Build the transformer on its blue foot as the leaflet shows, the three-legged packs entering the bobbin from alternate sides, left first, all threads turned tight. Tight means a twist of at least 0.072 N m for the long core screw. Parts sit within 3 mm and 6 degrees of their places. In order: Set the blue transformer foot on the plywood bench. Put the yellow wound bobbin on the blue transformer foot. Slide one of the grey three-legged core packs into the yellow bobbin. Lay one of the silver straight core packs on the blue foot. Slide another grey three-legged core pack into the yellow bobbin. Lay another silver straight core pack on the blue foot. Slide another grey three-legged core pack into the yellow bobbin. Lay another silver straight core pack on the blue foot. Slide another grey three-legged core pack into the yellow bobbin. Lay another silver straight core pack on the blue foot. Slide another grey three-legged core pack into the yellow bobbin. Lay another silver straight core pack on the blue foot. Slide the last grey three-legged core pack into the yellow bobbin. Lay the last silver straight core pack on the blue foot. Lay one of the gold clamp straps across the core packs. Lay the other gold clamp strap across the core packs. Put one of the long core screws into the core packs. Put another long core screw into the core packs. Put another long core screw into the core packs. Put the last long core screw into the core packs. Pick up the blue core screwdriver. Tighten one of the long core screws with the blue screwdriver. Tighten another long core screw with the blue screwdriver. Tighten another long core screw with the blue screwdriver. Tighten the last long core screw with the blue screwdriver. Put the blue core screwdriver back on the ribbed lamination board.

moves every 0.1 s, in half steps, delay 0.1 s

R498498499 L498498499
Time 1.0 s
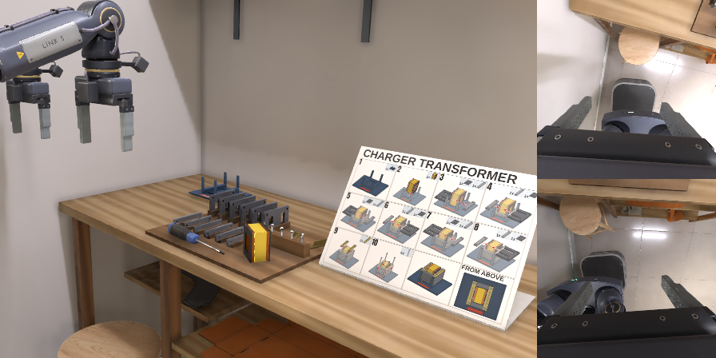C514 R423554500500600500583500444110e373523447 L355563573500600500582500443110e289527537

R498496499 L498496499
R499488497e500488500 L498488499e500488500
R497474496e499474497 L499474497e500474500
R496462498e501462498 L499462497e500462500
R498454499e501458503 L496454498e502458501
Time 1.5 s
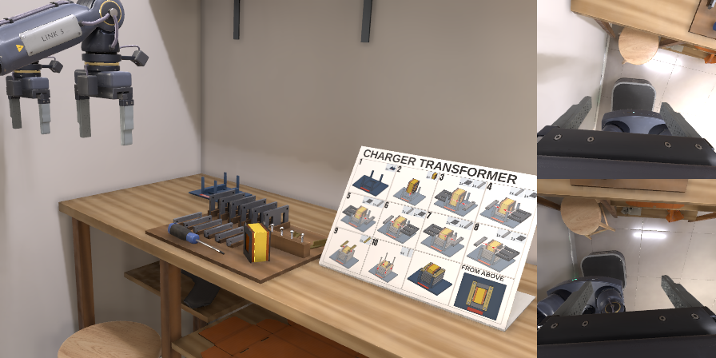C514 R423549500500600500583500444110e373519447 L355558573500600500582500443110e289523537

R498444499e502456505 L498444499e504456500
R498450499e501458503 L498448499e502458501
R499454497e501458503 L498454499e502458501
R499458497e500458500 L498460499e500458500
R498456499e500456500 L499458497e500456500
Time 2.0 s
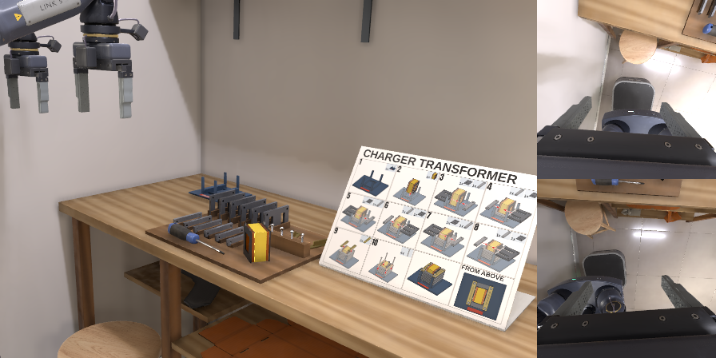C514 R423536500500600500583500444110e373507447 L355545573500600500582500443110e290511537

R498458499e500456500 L498456499e500456500
R498456499e500456500 L498454499e500456500
R498456499e500458500 L498456499e500458500
R498456499e500456500 L498456499e500458500
R497456496e500458500 L498456499e500458500
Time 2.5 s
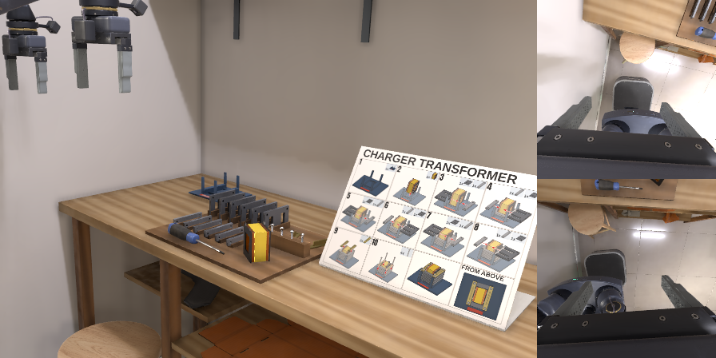C514 R423525500500600500583500444110e373496447 L355534573500600500582500443110e290500537

R497454496e499458502 L499456497e500458500
R498456499e499458502 L499456497e500458500
R498460499e500458500 L498460499e500458500
R498458499e501456498 L498458499e500456500
R496464498e499456497 L496464498e496456500
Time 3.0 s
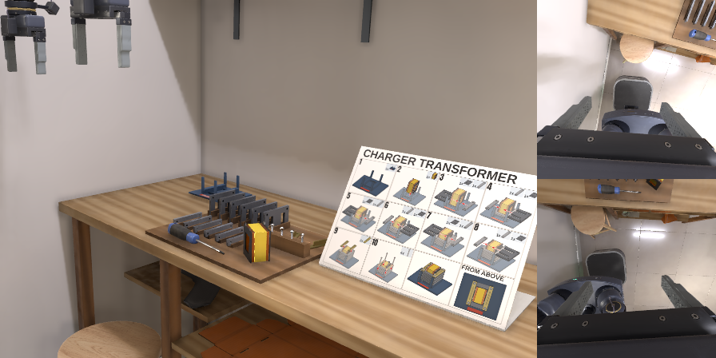C514 R423514500500600500583500444110e373484447 L355523573500600500582500443110e290489537

R496474498e497464496 L497474496e496462500
R499486497e499480497 L496486498e498480499
L498494499
hold
R496498498
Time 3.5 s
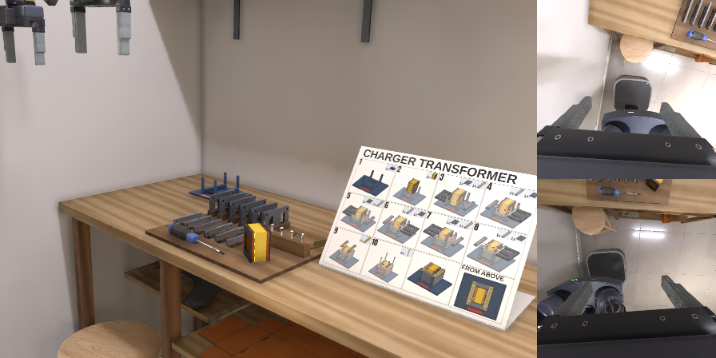C514 R423510500500600500583500444110e373479447 L355519573500600500582500443110e289484537

hold
hold
B502498496
B506494487
B512487476
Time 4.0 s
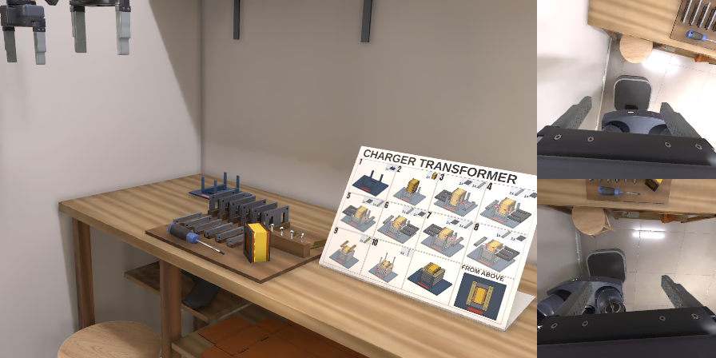C514 R424510499500600500582500442110e374479446 L357519573500600500582500442110e292484537

B518481464
B523476453
B528470443
B532466435
B534462428
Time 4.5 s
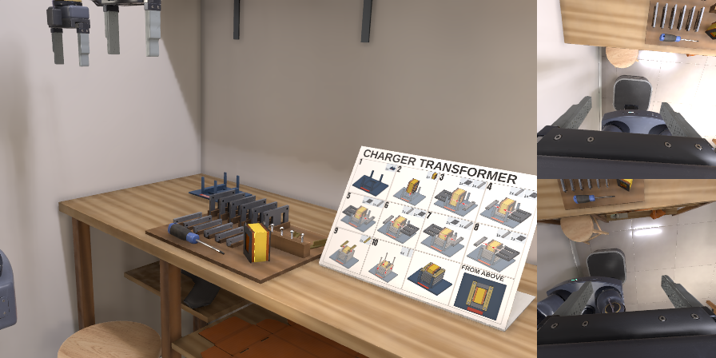C514 R447510481500600500570500429110e387479438 L394519566500600500570500428110e323484543

B536460424
B538457421
B538458421
B537458422
B536459422
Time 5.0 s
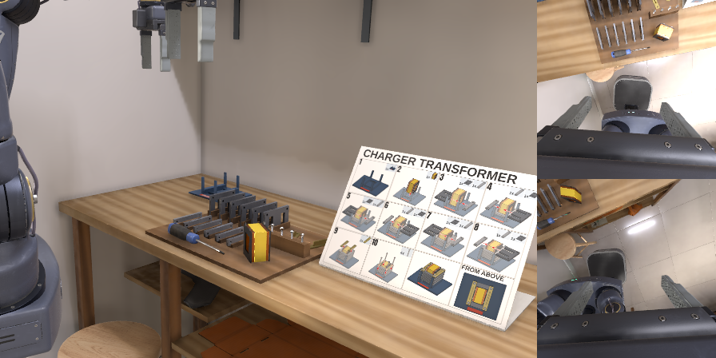C514 R474510445500600500547500412110e405479421 L448519541500600500547500411110e373484539

B534462428
B532465434
B528470443
B522476453
B518481462
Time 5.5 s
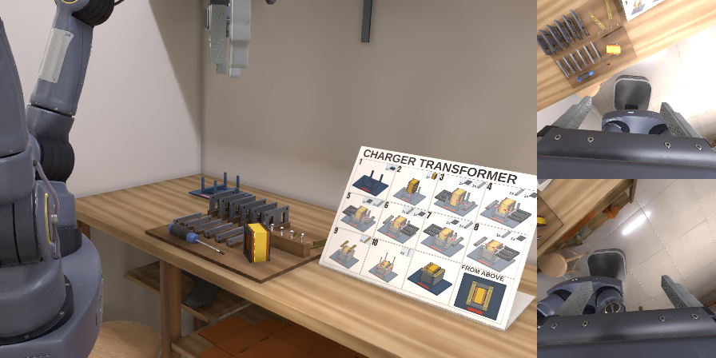C514 R489511411500600500525500403110e415479403 L485519510500600500525500403110e411484526

B513486473
R496498503 B508492486
hold
hold
hold
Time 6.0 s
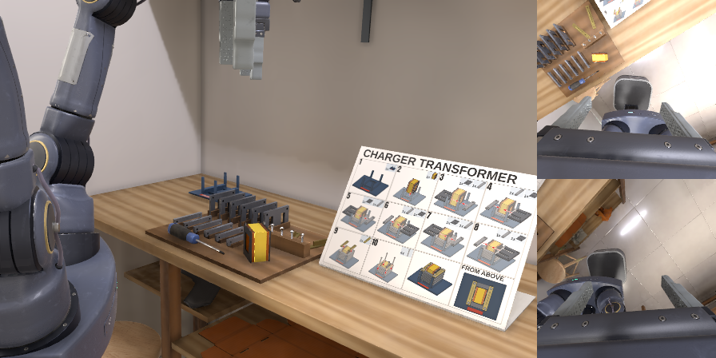C514 R490510403500600500520500402110e417479399 L491519503500600500520500402110e419484522

hold
hold
L491512525499482502494
L484528555498464504500
L477542581497448505500
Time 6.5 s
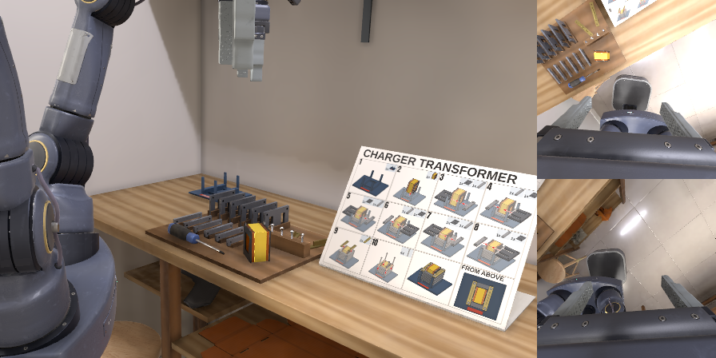C514 R490510403500600500520500402110e417479399 L490522508499600500532500405110e417483524

L474550595496438507500
L473554601496432507500
L475554602494432506500
L474554600493432505500
L476554600493432505500
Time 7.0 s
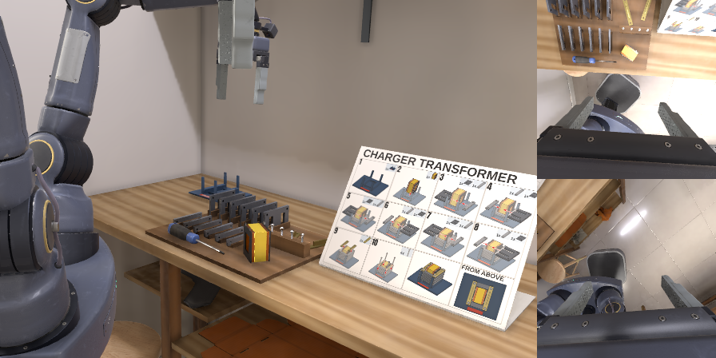C514 R490510403500600500521500402110e417479399 L484536534495600492580500440104e409484531

L476554600493432505500
L477554599494432503500
L477554599493432501500
L479552600493434501500
L479554602491432500500
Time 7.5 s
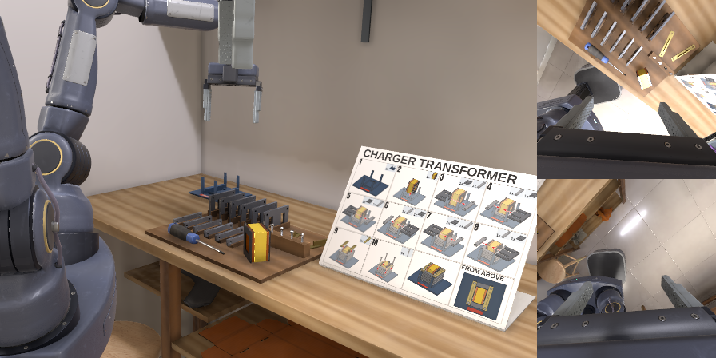C514 R490510403500600500521500402110e417479399 L479551561500598482600500499104e409485535

L480554601492432498500
L480554598493434496500
L480552601493434496500
L481552603493432496500
L481554603496432495500
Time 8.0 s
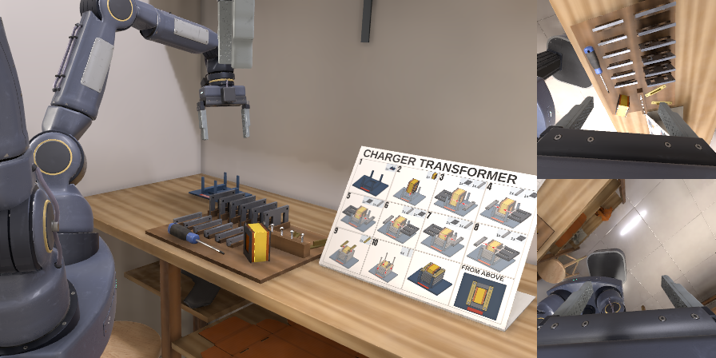C514 R490510404500600500521500402110e417479399 L474566588514597479581501558104e417490542

L479554602497434494500
L480552601497434494500
L481552603498432492500
L482554606498432490500
L479554607498432490500
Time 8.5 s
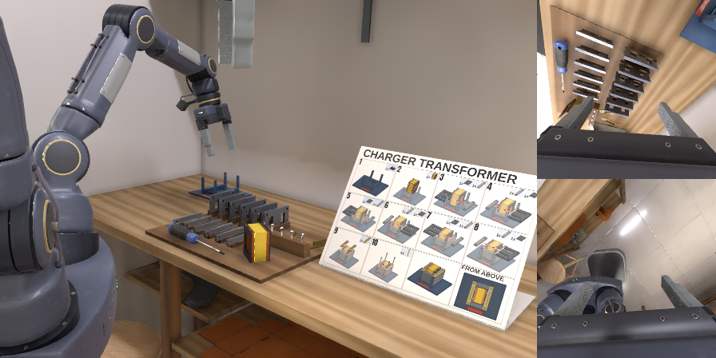C514 R490510404500600500521500402110e417479399 L469581616531595489532500595104e424499554

L480552605500434491500
L479552607500432491500
L480552605503432490500
L478554609505430491500
L479550607505434491500
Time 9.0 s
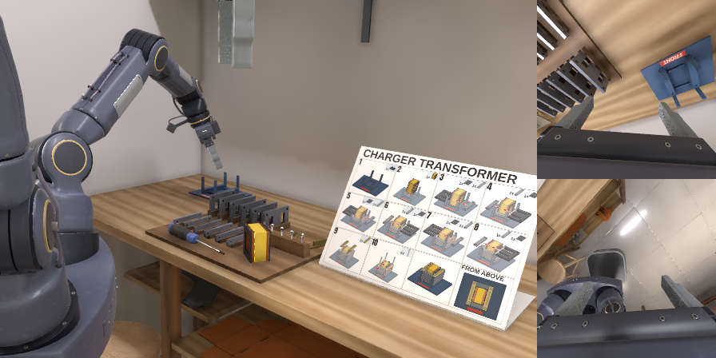C514 R490510404500600500521500402110e417479399 L463595645538592511471500596104e428513566

L478550609505434491500
L479548600506436492500
L483540579506448494500
L490526556505464496500
L496512529504480497500
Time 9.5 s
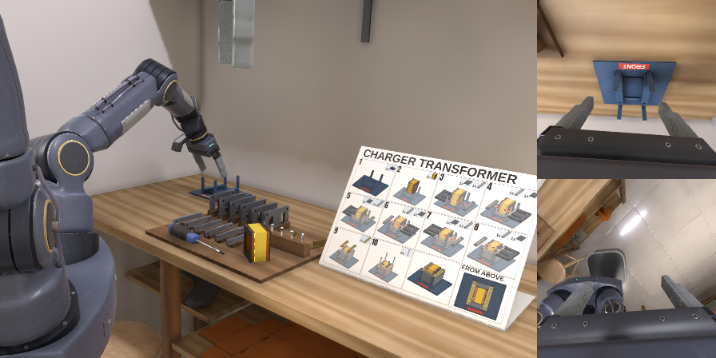C514 R490510404500600500521500402110e417479399 L458607669532589532428501570104e431530576

hold
hold
hold
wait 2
L499496497
L497494496
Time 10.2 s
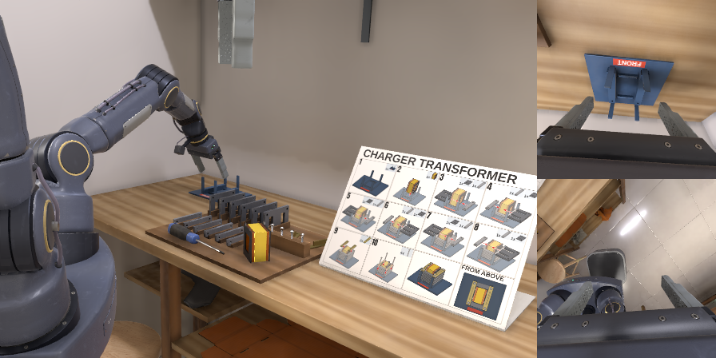C514 R490510404500600500521500402110e417479399 L458608670531589534426500567104e432531576

hold
hold
hold
L506520506502500501500
L514544512
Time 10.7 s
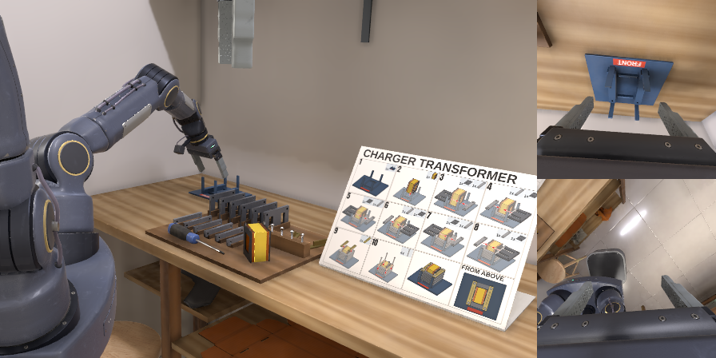C514 R490510404500600500521500402110e417479399 L459609670531589534426500567104e432532576

L518556517
L517552518
L515546515
L514540512
L509522509
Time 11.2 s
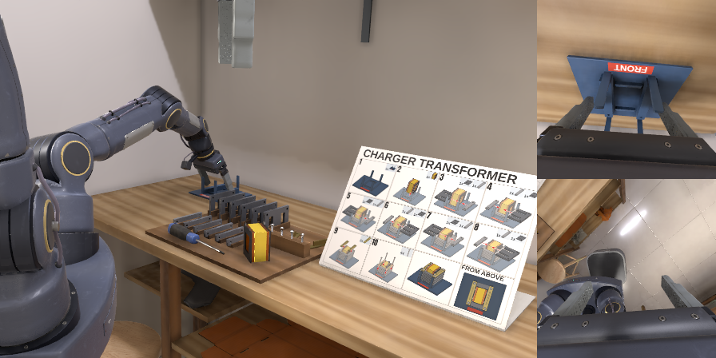C514 R490510404500600500521500402110e417479399 L463623675531589534426500567104e432547581

L502506501
hold
hold
L498496499
hold
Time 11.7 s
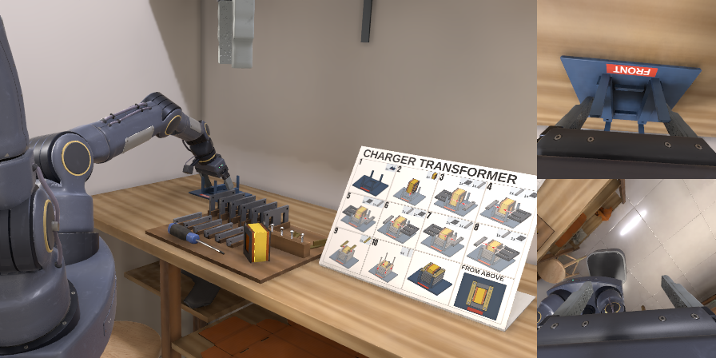C514 R490510404500600500521500402110e417479399 L464624675531589534426500567104e432549581

L498498499500502500460
L499498497500502500460
L499496497500500500460
L499496497
hold
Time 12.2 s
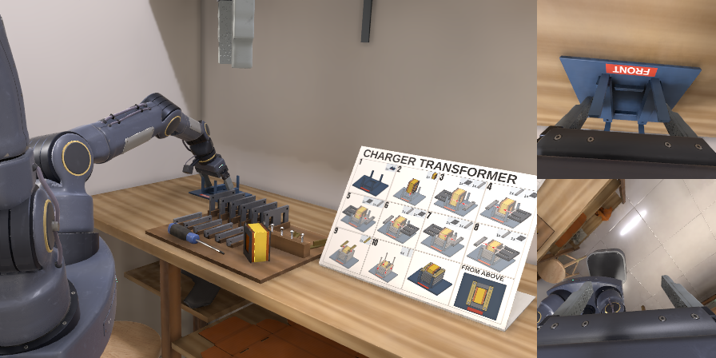C514 R490510404500600500521500402110e417479399 L464624675531589534426500568090e432549582

L498498499500500500460
L499496497501500498460
L499496497501500498490
L499496497500500500490
L499496497500500500490
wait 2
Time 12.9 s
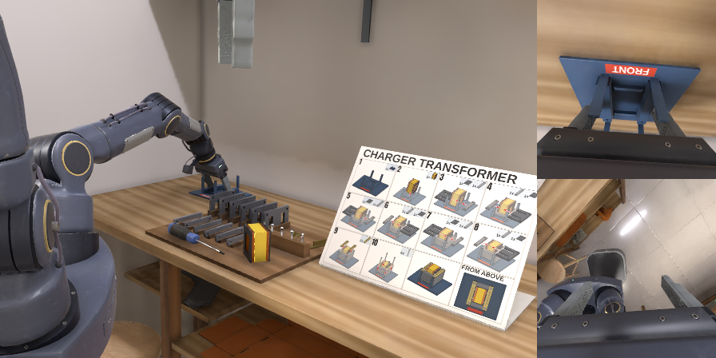C514 R490510404500600500521500402110e417479399 L464624676531589534426500568080e432549582

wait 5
L499494497
hold
hold
L499490497
L499486497
L499482497
L499476497
L499472497
L498470499
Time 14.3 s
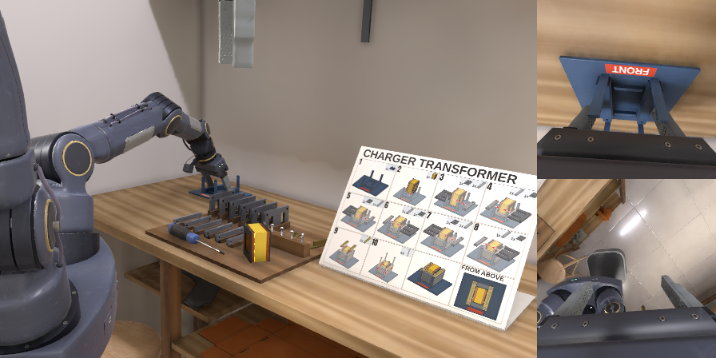C514 R490510404500600500521500402110e417479399 L464623675530589533426500568080e432548581

L498472499
L497466496
L497468496
hold
L497490496
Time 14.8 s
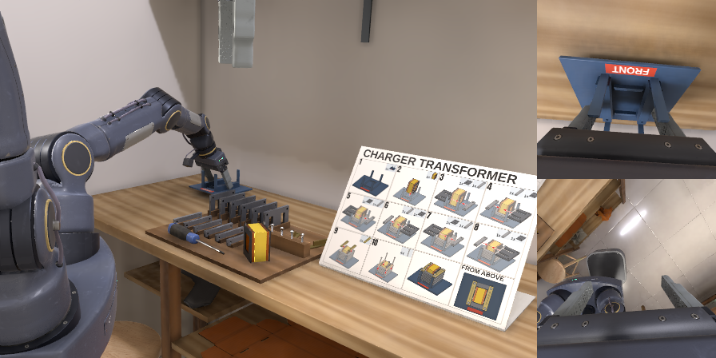C514 R490510404500600500521500402110e417479399 L464619675531589534426500568080e432545581

hold
hold
hold
L496472495
L493462492
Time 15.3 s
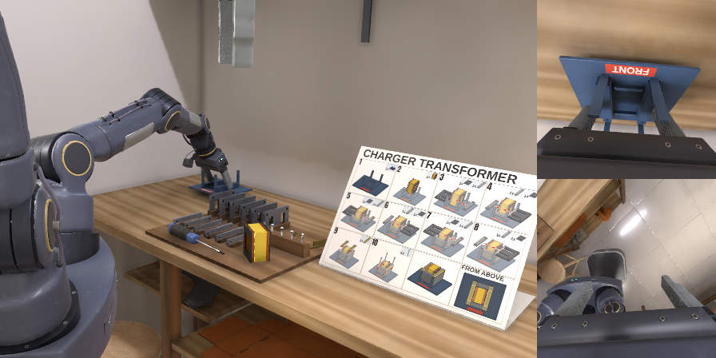C514 R490510404500600500521500402110e417479399 L464618675531589534426500568080e432545581

L485462481504500497500
L475476466e512444477
L463484451e510440476
L455484444e500434475
L452486438e488430476
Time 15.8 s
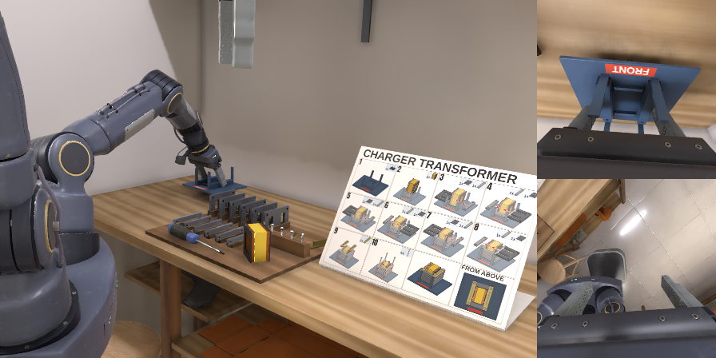C514 R490510404500600500520500402110e417480399 L457615667531588535426500568080e433531575

L452486433500500500500e478430477
L450488432
L452486436
L451488435
L451488435
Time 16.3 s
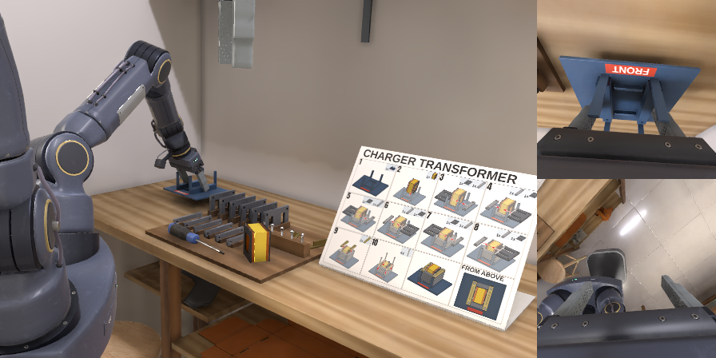C514 R490510404500600500521500402110e417479399 L444615650531589535426499568080e426514568

L451488435
L451488435
L451488435
L449488434
L449488434
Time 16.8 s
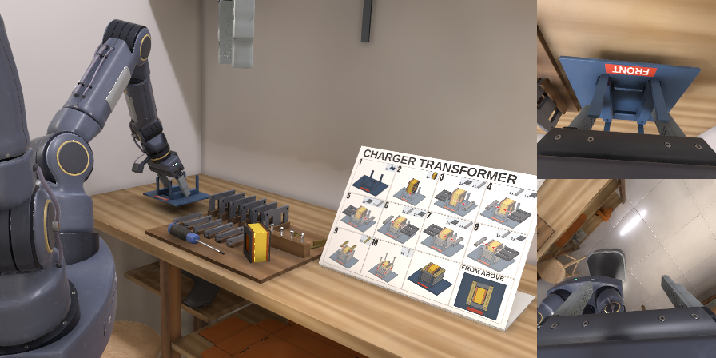C514 R490510404500600500521500402110e417479399 L432615634531589534426499568080e416503562

L451490435
L453490439
L454492442
L461494450
L470500459
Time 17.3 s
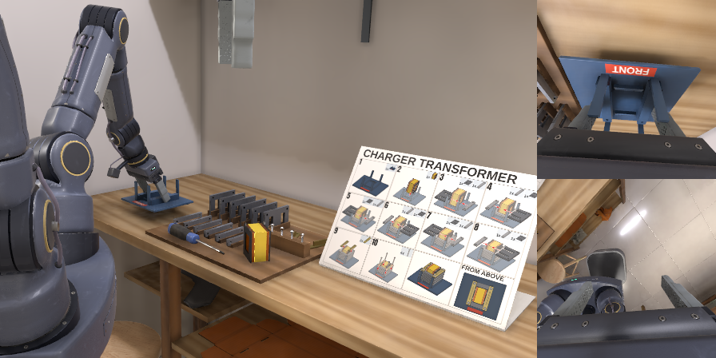C514 R490510404500600500521500402110e417479399 L420615619531589534426499568080e405496557

L484512475
L492522489
L496520495
L497512496
L497506496
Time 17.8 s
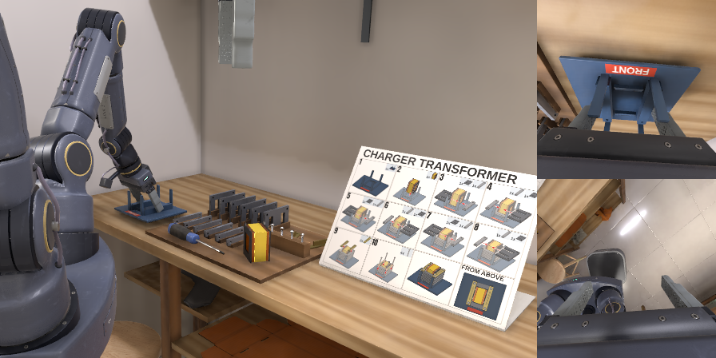C514 R490510404500600500521500402110e417479399 L418622616531589534426500568080e405500561

L498502495
L497496496
hold
hold
hold
L499498497501498498520
